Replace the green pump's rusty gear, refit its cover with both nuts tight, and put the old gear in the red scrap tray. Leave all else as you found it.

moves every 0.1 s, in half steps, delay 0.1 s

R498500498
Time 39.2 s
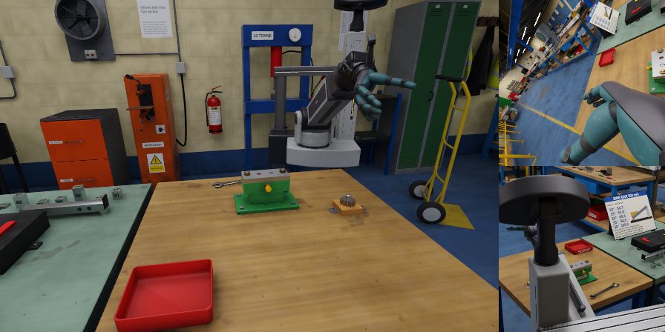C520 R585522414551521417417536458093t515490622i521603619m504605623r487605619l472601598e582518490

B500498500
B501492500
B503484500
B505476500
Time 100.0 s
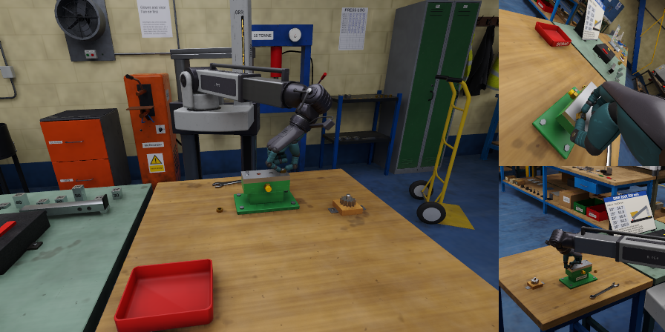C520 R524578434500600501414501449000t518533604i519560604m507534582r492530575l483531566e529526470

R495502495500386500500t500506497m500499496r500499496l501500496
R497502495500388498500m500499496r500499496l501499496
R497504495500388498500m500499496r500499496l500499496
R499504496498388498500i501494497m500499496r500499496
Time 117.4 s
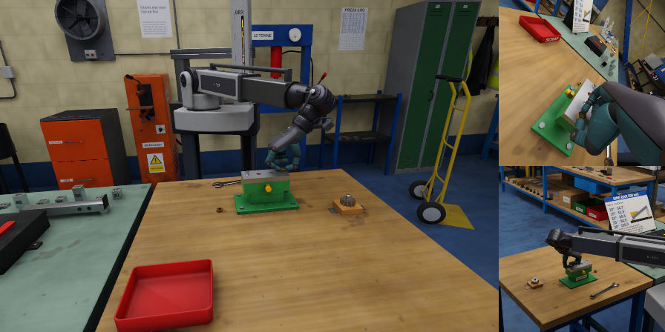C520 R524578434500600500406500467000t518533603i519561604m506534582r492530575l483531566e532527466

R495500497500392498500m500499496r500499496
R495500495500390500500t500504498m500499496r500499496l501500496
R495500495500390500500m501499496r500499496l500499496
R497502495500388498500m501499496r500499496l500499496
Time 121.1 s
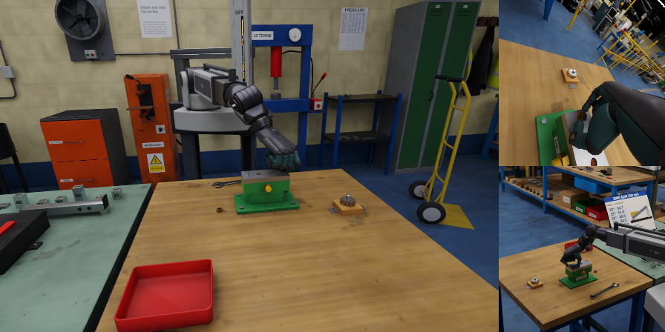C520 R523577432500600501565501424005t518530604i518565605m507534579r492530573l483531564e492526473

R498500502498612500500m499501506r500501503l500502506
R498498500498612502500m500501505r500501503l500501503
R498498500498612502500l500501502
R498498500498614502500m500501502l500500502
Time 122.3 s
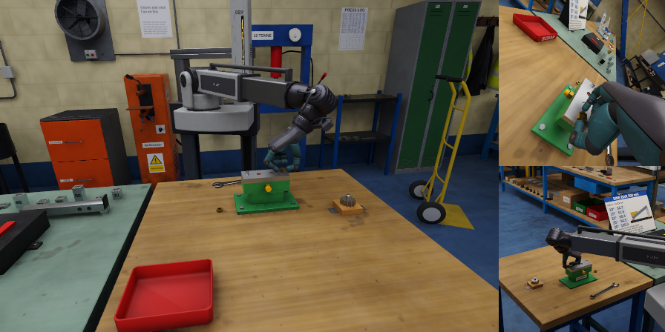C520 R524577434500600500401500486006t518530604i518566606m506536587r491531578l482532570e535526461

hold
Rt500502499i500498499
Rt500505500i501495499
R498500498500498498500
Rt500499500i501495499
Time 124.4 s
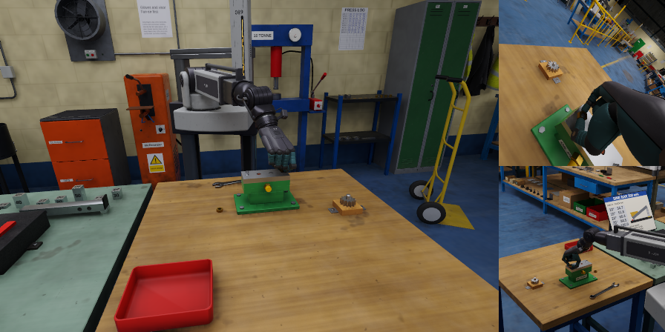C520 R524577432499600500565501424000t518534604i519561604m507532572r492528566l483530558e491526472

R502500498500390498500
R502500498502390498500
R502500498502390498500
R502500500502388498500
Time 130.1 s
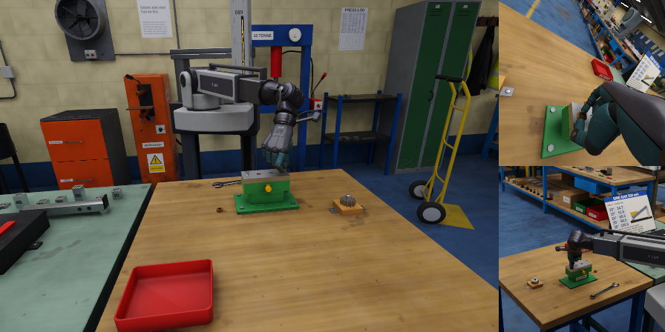C520 R523577433499600502479501402000t518533604i519561604m507532575r492528568l483530559e511526481

R499500496498390498500
R499500496500390498500t500506497m500500497r500500497l500501499
R501500496501390496500
R500500498501390496500
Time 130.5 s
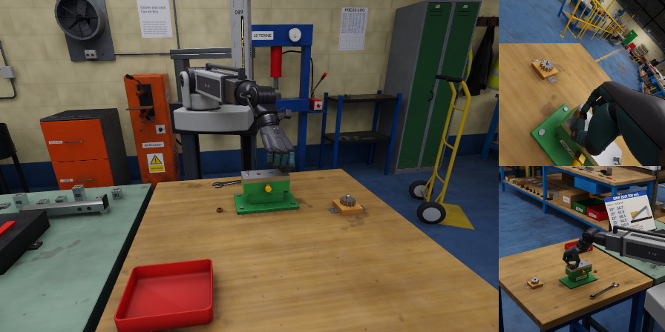C520 R524577432499600501557501418000t518534604i518561604m507532571r492528565l483531557e494526475

R500500498501390496500m500501499r500501498
R502500498503388497500
R502500498502388498500
R502500498502388498500
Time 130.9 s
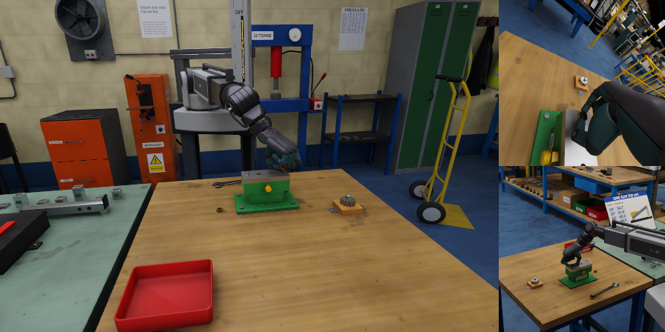C520 R524577432499600499599501486000t517534604i518561604m507533570r492529564l483531557e487526456

R502500500502390498500
R502500500502388498500
R502500502504388501500
R502500502504388501500
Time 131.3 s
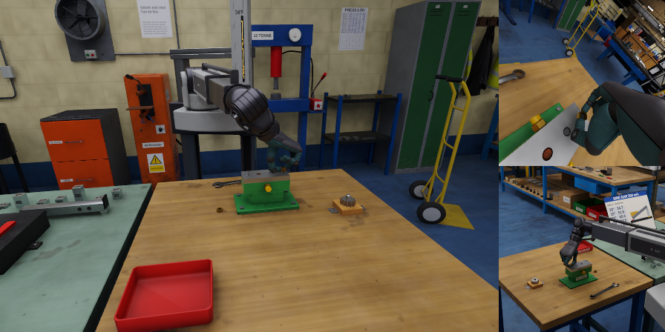C520 R525577432501600499578500563000t518534604i519561604m507533570r492529564l483531557e496526436

R500500502504396501500
R500500502503436503500
R500498502502476502500
hold
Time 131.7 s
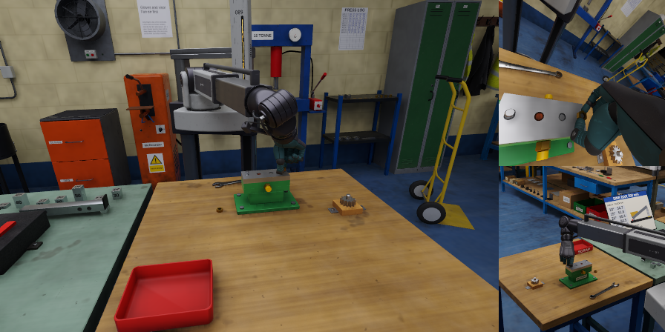C520 R525577433501600500538500592000t518533604i519561604m507533570r492529564l483531557e507526429

R498500502
Rt500504497i501495498
Rt500502499i500498499
R498500502502504502500t500499500i500501500r500501500
R498500502502510502500r500500499
R498500500500520500500t500499500i500501500r500499500
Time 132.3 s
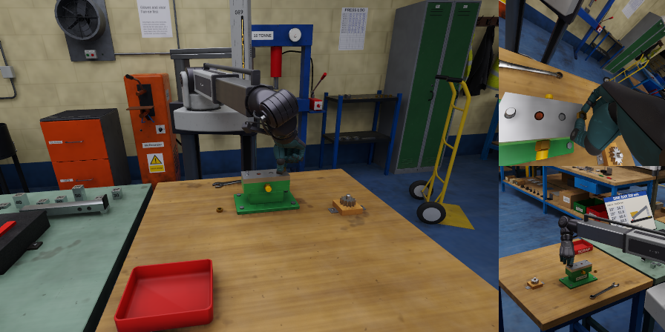C520 R525577433501600500540500592000t518533605i518562605m507533570r493529565l483531557e506526429

R498500500500548500500t500499500i500501500r500499500
R496500499500578502500t500496501i499503501
R496500499500592502500i499503500
R496500499500596500500t500497499
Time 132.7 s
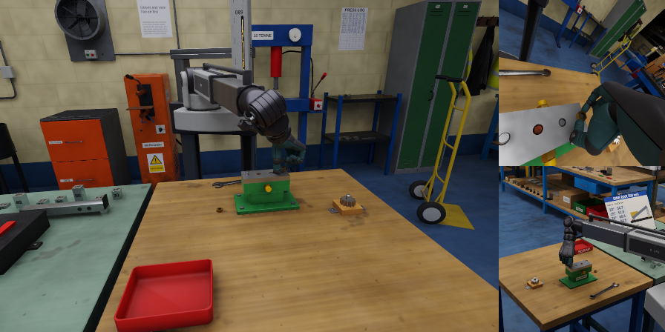C520 R525577432500600500573500568004t518530605i518564605m507533570r493528565l483531557e496526436

R496500499500594500500t500500499i500501500m500500504r500501502l500500502
R494498499500596500500t500501499m500501510r499501505l500500506
R494498499498596500500t499502500m500502511r499501505l500499507
R494500499498596500500m500500507l500501508
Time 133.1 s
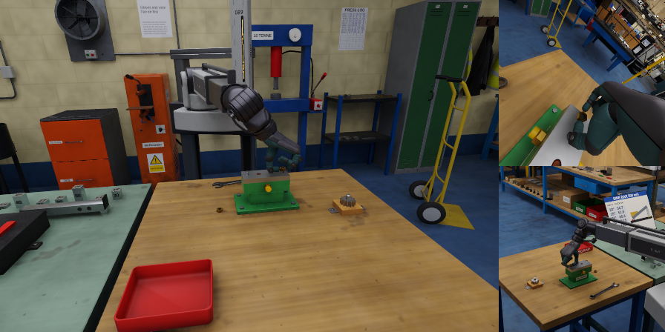C520 R524577432500600501600500505006t518529604i518565605m507533577r492529569l483531561e488526453

R494500499498596500500m500501505r499502507l500501505
R496498501498594500500m499501504r499502507
R498498502498580500500r500501503l500501502
R498498500498562500500m500501503r500500502l500501504
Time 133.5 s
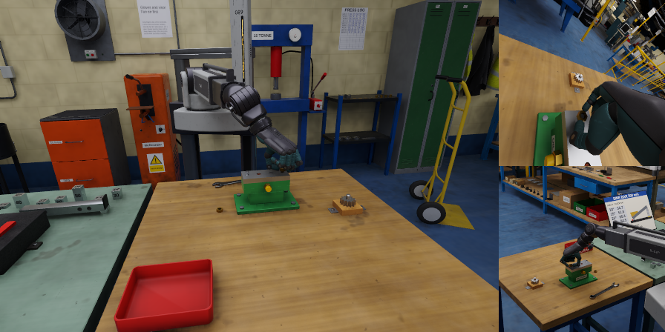C520 R524577432500600501580500441005t517530605i518566605m506534584r491531577l482531567e490526470

R496500499498540500500m500501502r500500501
R498500500500524500500m500502502
R498500500500512500500
hold
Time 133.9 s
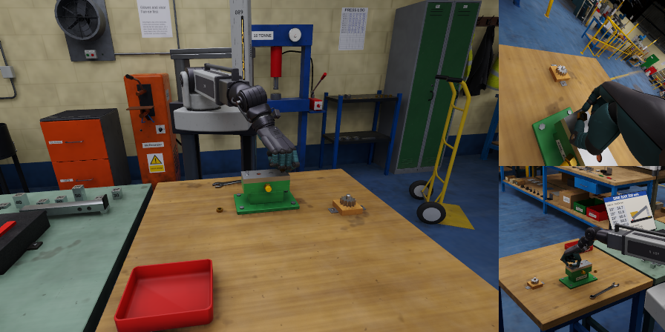C520 R524577432501600500562500421006t517530604i518566605m506536586r491531578l482532570e492526475

hold
hold
Rt500503499i500496499
Rt500505499i500495499
hold
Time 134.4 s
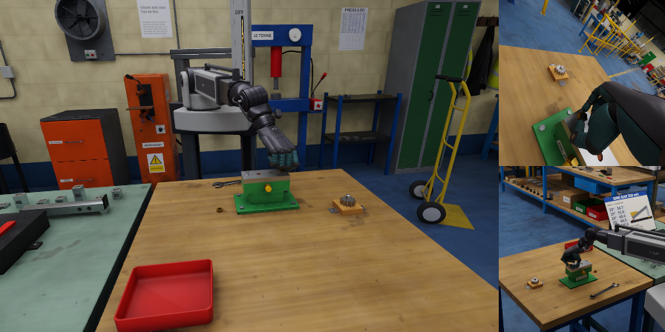C520 R524577432501600500561500421003t517532604i518563605m506536587r491531578l482532570e492526475

Rt500499500i500495499
Rt500500499i500498499m500500499r500500499
Rt501503498i501496498m500498496r500499496l501500497
R496500499500496500500i501497498m500498496l501499496
R496500499500490500500t501505498i501496498m500498496r500499496l502499496
R498500498500470500500t500504498m500498496r500499496l501499496
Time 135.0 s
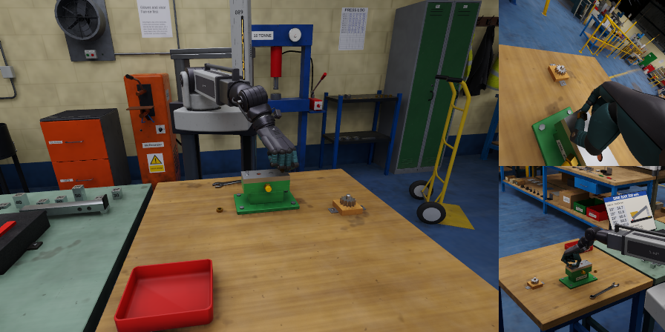C520 R524577432500600500564500423000t518533604i519561604m506535583r491530575l483531566e492526474

R500500498502442500500m500499496r500499496l501500496
R500500498502422500500m500499496r500499496l501500497
R500500498500416498500m500499496r500499496l501500497
R500500498500416498500m500499496r500499496l500500497
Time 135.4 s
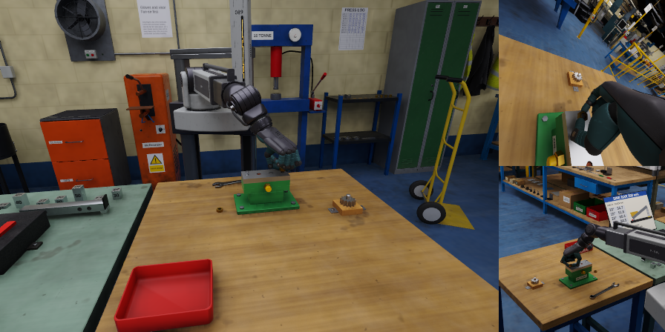C520 R524577432500600500594500465000t518533604i519561604m506533578r492529571l484531561e487526462

R500500498502416498500
R502500498502416500500m500500497r500500496
R502500500502416500500
R502500500502416500500
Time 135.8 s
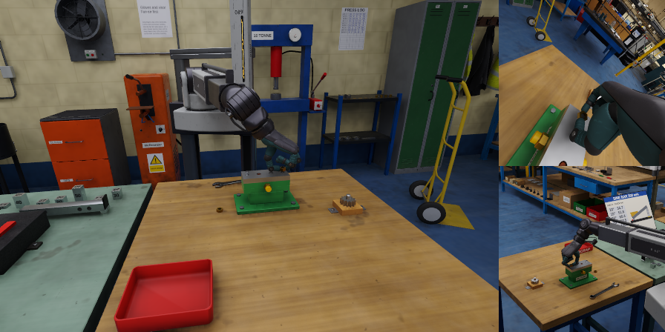C520 R524577432500600499596500526000t518533604i519561604m506533574r492529567l483531559e490526446

R502500500502418500500
R500498500502430500500
R500496500502454500500
R500496502502474500500
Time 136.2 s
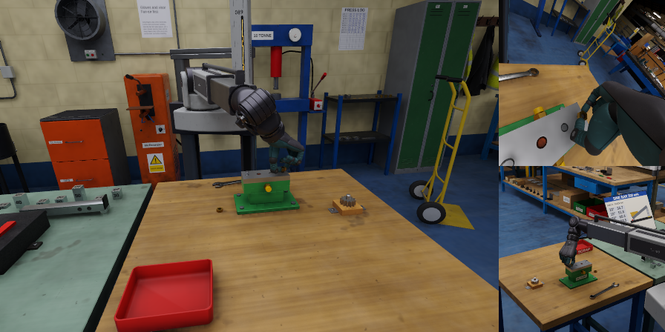C520 R525577432501600500573500569000t518533604i519561604m507533574r492529567l483531559e497526434

R500494502502484500500
R500490500502490502500
R500488500500494502500
R498488500
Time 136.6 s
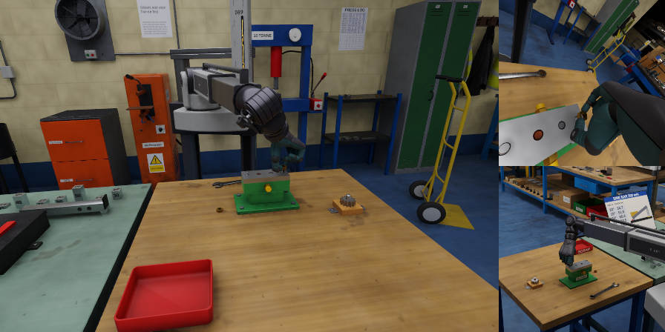C520 R525575433501600500566500575000t518534604i519561605m507533574r492529567l483531559e500525433

R496488499500502500500
R498486500502506500500
R502484500502508500500
R505486503500512500500
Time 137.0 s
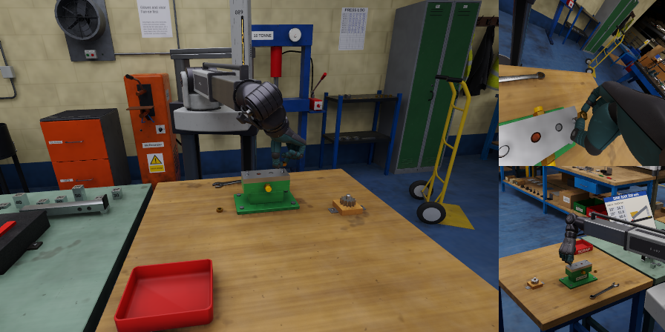C520 R525572433500600501568499573000t518534604i519561605m507533573r492529567l483531559e499522433

R511486505500516500500
R523492509500532500500
R541502517500556500500
R552516524498574500500
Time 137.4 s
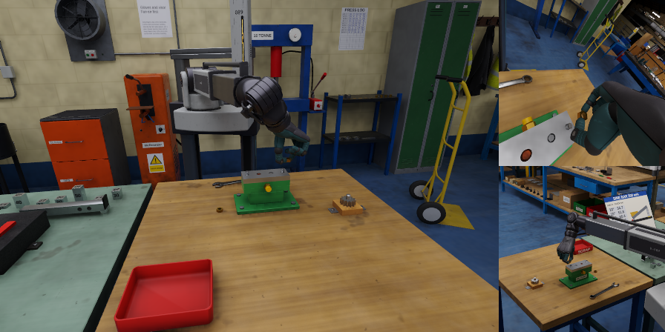C520 R531571435500600501584500554000t518534604i519561605m507533573r492529567l483531559e500521440

R552526524498584500500
R547532521498592500500
R541538517498594500500
R533546516498592498500
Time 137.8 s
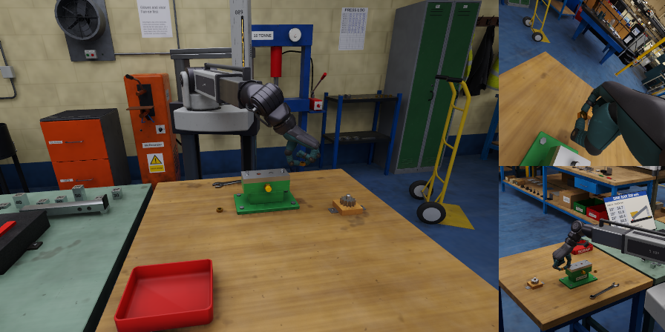C520 R542578440499600501600501491000t518534604i519561605m507533573r492529567l483531559e502526460

R529550515498592498500
R524558514498592500500
R518566510496592501500
R513564507496580499500
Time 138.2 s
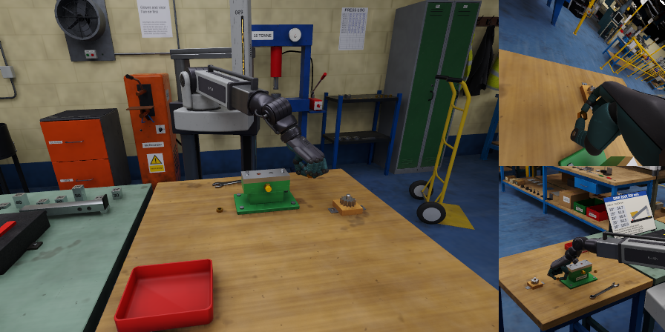C520 R547590442500600501572501430000t518534604i519561605m507533573r492529567l483531559e510537479

R507558504496560499500
R502544502498536500500
R498532502500516502500
R498518500500506502500
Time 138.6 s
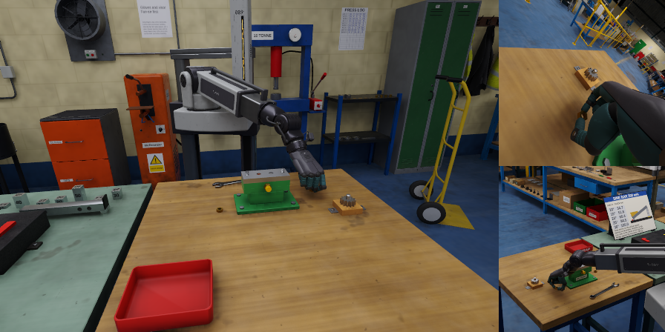C520 R548600443500600500548500412000t518534604i519561605m507533573r492529567l483531559e516545485

R498510498
R498506498
hold
hold
